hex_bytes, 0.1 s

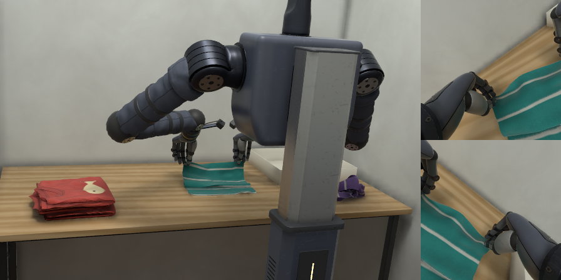R 142 531 1827, -8 99 6, -37 -9 92, 0, tips 14 37 125, 20 51 126, 4 51 126, -12 47 121, -27 49 109. L -43 532 1765, 2 99 10, 32 9 -94, 0, tips 16 -43 122, 20 -57 124, 4 -56 124, -13 -53 121, -27 -55 109. Base. Camera 610, 2 24 97, 100 -7 0

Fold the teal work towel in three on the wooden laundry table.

80B7AE7AB7CC8157F7FFF8008008008008008008008008008008008008008008008008537A983F80980DFFD800800800800800800800800800800800800800800800800800800
